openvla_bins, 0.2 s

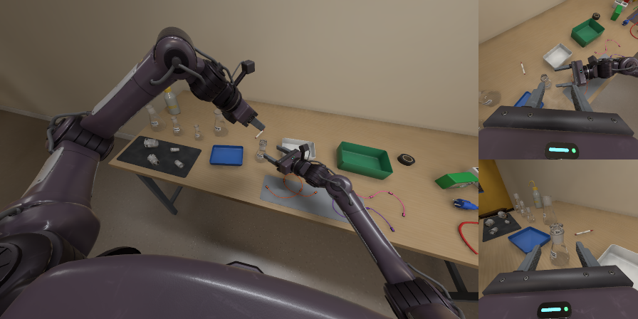R 147 -33 698, -59 -43 68, 79 -48 38, 70. L 53 -123 512, 59 23 77, 46 69 -56, 53. Camera 622, 0 -63 -78

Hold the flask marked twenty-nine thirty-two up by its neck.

118 121 138 128 128 128 162 128 128 128 128 128 128 122
